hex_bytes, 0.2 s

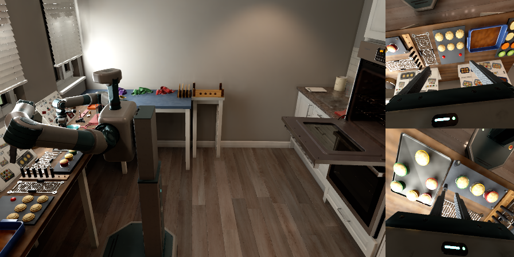R -924 914 1810, 0 100 -1, 30 0 -96, 30. L -862 700 1205, -33 94 0, 1 0 -100, 126. Base. Camera 1057, 0 42 91, 100 -1 0

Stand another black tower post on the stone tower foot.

77AA0B793800800800C4E800800800800800800035800800800
